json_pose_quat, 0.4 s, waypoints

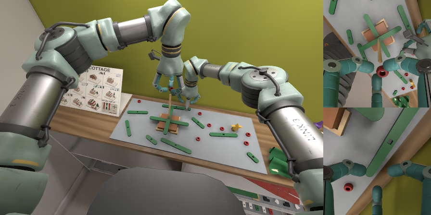R 643 -76 39, 4 -1 -100, 100 -9 4, 39, tips 0 -28 133, 23 14 132, -24 14 132. L 516 22 235, 0 0 -100, 99 -13 0, 18, tips 0 20 133, 12 -7 131, -15 -9 133. Base. Camera 107 8 566, 69 7 -72, 11 -99 0
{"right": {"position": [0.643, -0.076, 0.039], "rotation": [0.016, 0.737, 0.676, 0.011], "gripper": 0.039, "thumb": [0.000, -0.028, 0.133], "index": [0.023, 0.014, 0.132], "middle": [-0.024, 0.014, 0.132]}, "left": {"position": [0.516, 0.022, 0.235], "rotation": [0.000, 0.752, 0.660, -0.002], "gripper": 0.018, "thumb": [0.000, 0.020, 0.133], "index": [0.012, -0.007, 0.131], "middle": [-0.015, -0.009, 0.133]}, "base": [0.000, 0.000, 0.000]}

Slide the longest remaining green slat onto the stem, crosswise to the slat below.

{"right": {"position": [0.644, -0.075, 0.040], "index": [0.024, 0.014, 0.132], "middle": [-0.023, 0.014, 0.132]}, "left": {"position": [0.515, 0.025, 0.211], "gripper": 0.003, "thumb": [0.000, 0.017, 0.132], "middle": [-0.013, -0.006, 0.131]}}
